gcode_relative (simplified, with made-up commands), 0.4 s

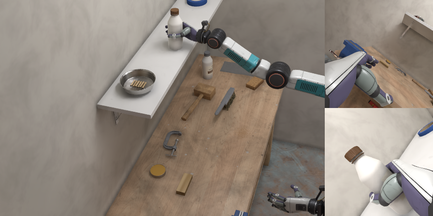R 621 -801 664, 97 -25 -5, -24 -97 4, 48, tips 16 15 122, 21 85 123, 4 70 124, -13 74 119, -28 82 106. L 436 -117 168, -4 -96 -28, -100 5 -4, 93, tips 15 10 122, 22 -104 119, 4 -105 123, -13 -106 119, -28 -101 98. Camera 1259 799 1661, -25 -72 -64, -92 40 -8

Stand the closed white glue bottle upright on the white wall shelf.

T1 G91 G1 X0.0 Y0.0 Z0.0 A0.0 B0.0 C0.0 S65.5
T1 M100 (thumb) -0.7 -12.1 0.0
T1 M100 (index) -0.2 13.9 -2.3
T1 M100 (middle) -0.1 17.1 -0.6
T1 M100 (ring) -0.2 15.1 0.3
T1 M100 (little) -0.6 11.5 -3.3
